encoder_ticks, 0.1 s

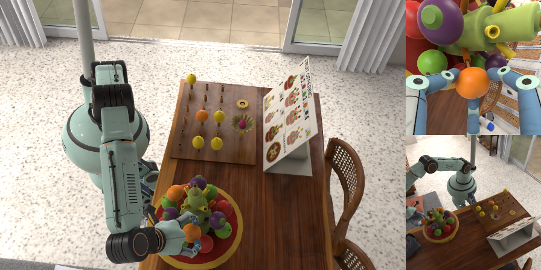R joints 95 54 63 44 90 -87, 88 -584 1028, 65 26 -72, 74 -43 51, 44, tips 0 -30 146, 27 15 146, -25 15 146. Torso joints 291. Base. Camera -29 -1016 1997, 21 60 -77, 95 -32 1
3134,2667,2760,2553,3073,1059,44,0,-30,146,27,15,146,-25,15,146,291,0,0,2048

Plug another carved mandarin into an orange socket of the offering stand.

3130,2656,2801,2555,3050,1042,29,0,-15,140,7,3,137,-6,2,137,291,0,0,2048
